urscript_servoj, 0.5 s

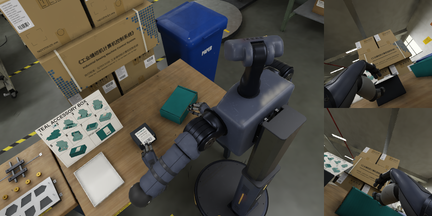R joints -4 25 -61 97 -124 -51 135, 398 5 901, 86 41 -31, 30 10 95, 12, tips 15 33 125, 24 60 126, 6 61 125, -10 40 66, -21 39 59. L joints 2 71 -77 96 -107 -78 170, 364 340 881, 83 -34 -44, -47 0 -88, 31, tips 15 -24 124, 23 -69 126, 6 -70 125, -10 -40 66, -21 -39 60. Torso joints 779. Base. Camera -263 525 2047, 55 -28 -79, -60 -79 -14
servoj([-0.0619, 0.4421, -1.0613, 1.6849, -2.1638, -0.8883, 2.3562]) # right
rq_move(222) # right
set_thumb([0.015, 0.033, 0.125]) # right
set_index([0.024, 0.060, 0.126]) # right
set_middle([0.006, 0.061, 0.125]) # right
set_ring([-0.010, 0.040, 0.066]) # right
set_little([-0.021, 0.039, 0.059]) # right
servoj([0.0323, 1.2358, -1.3406, 1.6687, -1.8732, -1.3693, 2.9691]) # left
rq_move(172) # left
set_thumb([0.015, -0.024, 0.124]) # left
set_index([0.023, -0.069, 0.126]) # left
set_middle([0.006, -0.070, 0.125]) # left
set_ring([-0.010, -0.040, 0.066]) # left
set_little([-0.021, -0.039, 0.060]) # left
set_torso([0.779])
set_base([0.000, 0.000, 0.0000])

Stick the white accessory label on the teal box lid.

rq_move(221) # right
set_index([0.023, 0.060, 0.126]) # right
set_middle([0.006, 0.061, 0.126]) # right
set_ring([-0.010, 0.041, 0.065]) # right
servoj([0.0874, 1.1914, -1.3134, 1.6561, -1.8552, -1.2854, 2.9579]) # left
rq_move(207) # left
set_thumb([0.015, -0.029, 0.124]) # left
set_index([0.023, -0.063, 0.126]) # left
set_middle([0.006, -0.064, 0.125]) # left
set_base([0.000, 0.000, 0.0002])
